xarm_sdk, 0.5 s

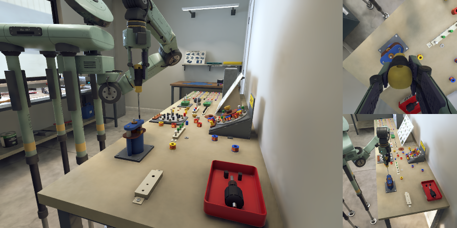R 410 -280 291, 0 0 -100, 87 49 0, 31. Base. Camera 509 -975 331, 3 96 -26, 100 -3 1
arm.set_servo_cartesian([409.5, -279.9, 291.0, 179.8, -0.2, 119.5])
arm.set_gripper_position(218)
base.move(0.0, 0.0, 0.0)

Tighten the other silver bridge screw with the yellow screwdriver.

arm.set_servo_cartesian([408.8, -279.0, 291.8, 180.1, -0.1, 182.1])
arm.set_gripper_position(152)
